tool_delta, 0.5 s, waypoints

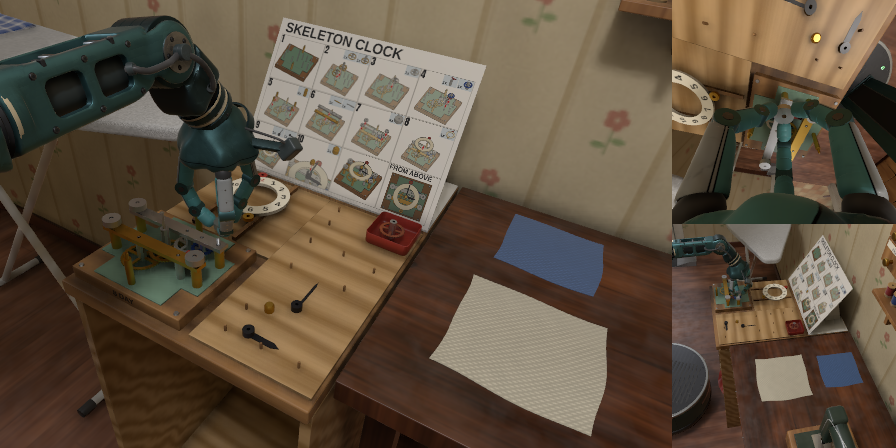R -116 396 546, 1 100 0, -66 1 -75, 19, tips 0 -18 152, 16 9 152, -15 9 152. Base. Camera 1263, 5 58 81, 100 -9 0

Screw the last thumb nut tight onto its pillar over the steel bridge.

R495504510500499497485t500507497i492495496m509494496 B500500500
